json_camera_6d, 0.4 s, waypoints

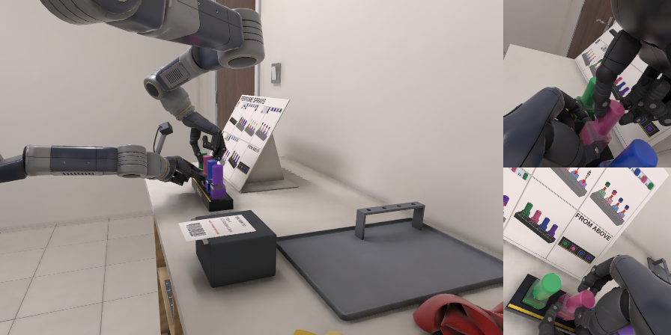R -125 -25 971, -1 97 23, 97 -5 23, 19, tips 15 30 124, 24 64 126, 6 64 124, -10 40 59, -21 40 53. L -139 26 979, 80 41 43, 33 28 -90, 14, tips 17 -27 124, 17 -67 125, 6 -45 63, -10 -43 56, -22 -42 51. Base. Camera 1149, 1 -97 -24
{"right": {"position": [-0.125, -0.025, 0.971], "rotation": [-0.235, -0.229, 0.945, 0.972, -0.048, 0.230], "gripper": 0.019, "thumb": [0.015, 0.030, 0.124], "index": [0.024, 0.064, 0.126], "middle": [0.006, 0.064, 0.124], "ring": [-0.010, 0.040, 0.059], "little": [-0.021, 0.040, 0.053]}, "left": {"position": [-0.139, 0.026, 0.979], "rotation": [0.492, -0.866, -0.092, 0.334, 0.285, -0.899], "gripper": 0.014, "thumb": [0.017, -0.027, 0.124], "index": [0.017, -0.067, 0.125], "middle": [0.006, -0.045, 0.063], "ring": [-0.010, -0.043, 0.056], "little": [-0.022, -0.042, 0.051]}, "base": [0.000, 0.000, 0.000]}

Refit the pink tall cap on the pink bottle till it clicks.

{"right": {"position": [-0.124, -0.033, 0.969], "rotation": [-0.234, -0.230, 0.945, 0.972, -0.049, 0.229], "gripper": 0.004, "thumb": [0.017, 0.048, 0.118], "index": [0.022, 0.053, 0.122], "middle": [0.006, 0.057, 0.122], "ring": [-0.010, 0.041, 0.057], "little": [-0.021, 0.041, 0.051]}, "left": {"position": [-0.139, 0.030, 0.980], "rotation": [0.496, -0.864, -0.089, 0.333, 0.284, -0.899], "gripper": 0.000, "thumb": [0.017, -0.056, 0.113], "index": [0.020, -0.039, 0.114], "middle": [0.006, -0.044, 0.063], "ring": [-0.010, -0.043, 0.056], "little": [-0.021, -0.041, 0.051]}, "base": [0.000, 0.000, 0.000]}
